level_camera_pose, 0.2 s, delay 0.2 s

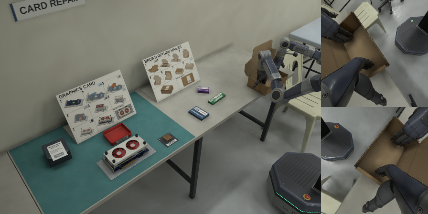R 881 1138 1806, 40 86 31, -68 50 -54, 96, tips 15 -12 123, 21 105 125, 4 106 125, -12 107 122, -28 105 102. L 678 1138 1619, -38 87 -32, -66 -50 -56, 96, tips 15 13 123, 21 -106 124, 4 -106 125, -12 -107 122, -28 -104 102. Base. Camera 1988, 0 63 78, 100 0 0
R720784702540586531432550446096t500500500i500500500m500500500r500500500l500500500 L669784655462587468434450444096t500500500i500500500m500500500r500500500l500500500 B500500500

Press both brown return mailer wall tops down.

R723778700532592522424538447096t499501500m500499501 L668778654473592473433462436096
